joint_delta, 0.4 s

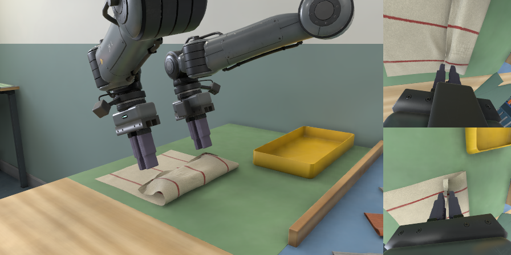R joints 1 -3 -33 75 27 -98 -102, 307 -76 60, -32 -10 -94, -90 -29 34, 13. L joints -14 -9 -4 88 -29 -94 -39, 253 100 60, -32 -11 -94, -90 -29 34, 13. Torso joints 658. Base. Camera -384 374 315, 83 -50 -25, -52 -85 -1

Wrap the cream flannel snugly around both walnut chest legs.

R492501530514372501599500 L499503495504501501504500
